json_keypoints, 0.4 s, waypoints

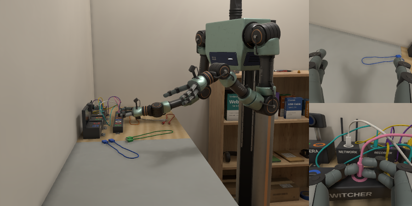R 569 -412 853, 90 -42 -8, -41 -90 12, 4, tips 0 -11 129, 12 10 130, -12 9 130. L 532 236 1035, 91 0 -41, 0 -100 0, 126, tips 0 75 145, 12 -74 147, -12 -74 147. Base. Camera 1121 1326 1228, -41 -90 -17, -91 42 -1
{"right": {"points": [460.4, -361.1, 862.4, 573.8, -400.9, 851.3, 563.8, -422.8, 854.2], "thumb": [0.0, -11.5, 128.8], "index": [11.5, 10.2, 130.1], "middle": [-11.5, 9.4, 130.4]}, "left": {"points": [422.5, 235.9, 1084.8, 531.9, 162.9, 1035.4, 531.7, 309.0, 1035.1], "thumb": [0.0, 75.1, 145.5], "index": [11.5, -74.1, 146.5], "middle": [-11.5, -74.1, 146.5]}, "base": [0.0, 0.0, 0.000]}

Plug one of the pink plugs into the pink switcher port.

{"right": {"points": [448.6, -355.2, 865.8, 565.7, -386.5, 853.7, 548.1, -425.2, 858.7], "thumb": [0.0, -20.1, 129.2], "index": [11.5, 18.9, 130.1], "middle": [-11.5, 20.3, 130.5]}, "left": {"points": [422.8, 235.9, 1084.3, 532.2, 162.9, 1034.9, 532.0, 309.0, 1034.6]}}
